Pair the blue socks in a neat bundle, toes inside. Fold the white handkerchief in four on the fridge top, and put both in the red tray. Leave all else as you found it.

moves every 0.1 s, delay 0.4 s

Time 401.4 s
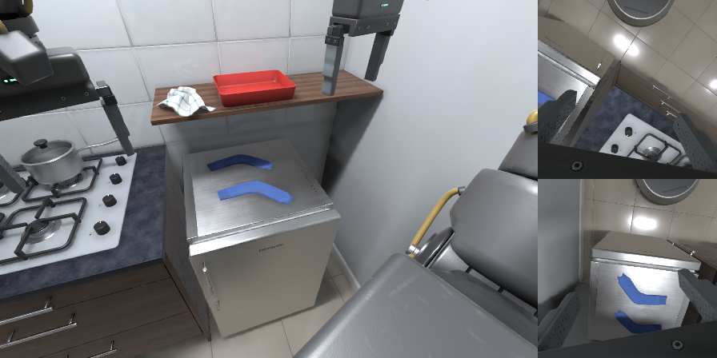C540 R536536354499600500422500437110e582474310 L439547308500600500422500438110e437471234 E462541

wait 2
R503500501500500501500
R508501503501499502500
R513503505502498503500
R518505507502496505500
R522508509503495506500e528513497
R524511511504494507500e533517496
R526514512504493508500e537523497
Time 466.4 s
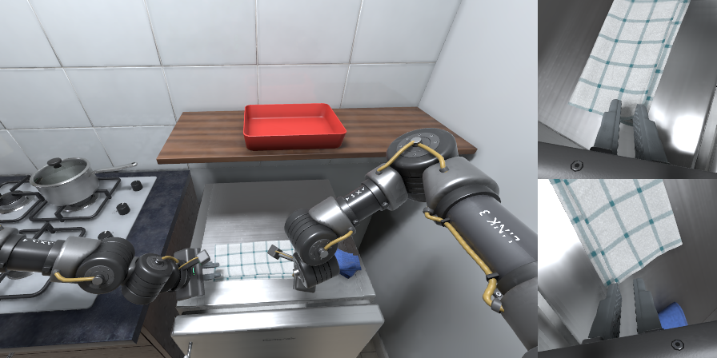C539 R522654339496588547515454587016e568559332 L464653336545574551524544414016e375571298 E496539

R497501501504533525500 L530495532480460495500
R497500501504533525500e474496500 L532494530481463496500
R498501500504533526500e460494498 L536495528482467496500
R499500501505532525500e450491496 L543498523487477497500e563499511
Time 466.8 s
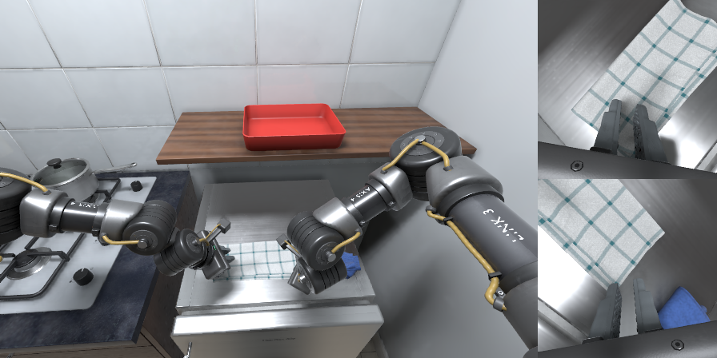C539 R521651338491584553553459574016e569558332 L474648346529583548560524423016e392564311 E496539

R498500500504531523500e444493492 L550501519492488498500e562502505
R498499501503525518500e454496491 L554504515498498499500e560502500
R500502499502518513500e465500493 L554510510501504500500
R501500500502510508500 L549511508502505502500
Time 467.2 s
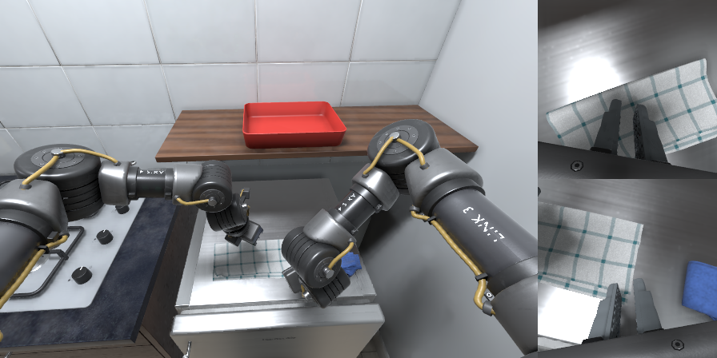C539 R520649338488577563591482538016e559554332 L487643358514592536590503458016e418559320 E496539

R501499501501504503500 L540513507502503503500
L527512505502501503500
L516509503502501502500
L507504501
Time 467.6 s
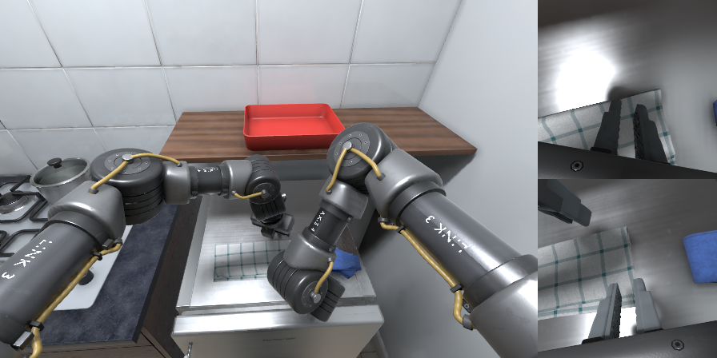C539 R520651339492572569600504508016e541555329 L509648364513594532592501460016e444562321 E496539

hold
L500500500
hold
hold
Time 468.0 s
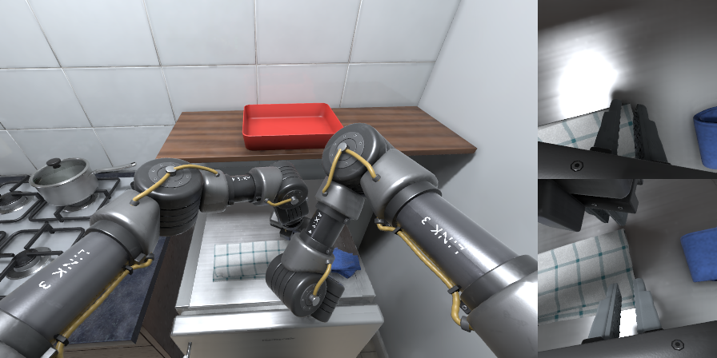C539 R520651339492572569600506506016e538555328 L519652366510594534591505458016e459566318 E496539

R500504500500500500510 L501503500500500500510
R500508499 L501507499
R501513499 L501513499
R501517500e500513500 L501517499
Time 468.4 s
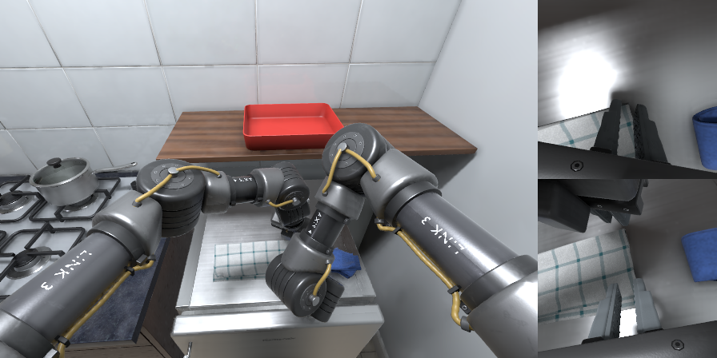C539 R520651339492572569600505506016e539555328 L519652366511593534591505458016e460566318 E496539

R501518500e501514500 L501519499
R500517500 L501517499
R500513500 L501513499
R500509500 L501510498
